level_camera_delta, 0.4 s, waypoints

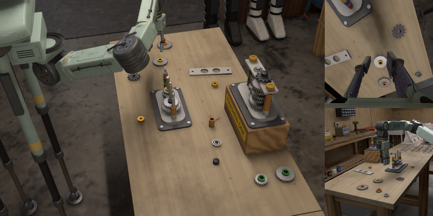R -67 923 1394, 0 100 -1, -95 0 32, 42. Base. Camera 1054, -3 68 74, 100 4 0

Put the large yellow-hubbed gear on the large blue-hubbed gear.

R512567561501501499500 B500500500
